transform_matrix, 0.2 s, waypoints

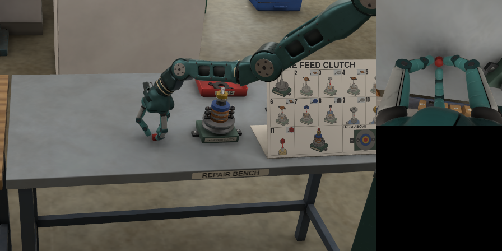R 604 121 24, 0 0 -100, -85 -52 0, 23, tips 0 -22 151, 16 9 150, -17 10 150. Base. Camera -338 1473 1087, 44 -72 -53, -82 -57 9
matrix: 0.524 -0.851 -0.004 0.604 -0.851 -0.524 -0.003 0.121 0.000 0.005 -1.000 0.024; gripper: 0.023; thumb: 0.000 -0.022 0.151; index: 0.016 0.009 0.150; middle: -0.017 0.010 0.150
base: 0.000 0.000 0.000

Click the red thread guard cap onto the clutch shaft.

matrix: 0.525 -0.851 -0.001 0.604 -0.851 -0.525 -0.003 0.121 0.002 0.003 -1.000 0.018; gripper: 0.034; thumb: 0.000 -0.025 0.153; index: 0.022 0.013 0.152; middle: -0.022 0.013 0.152
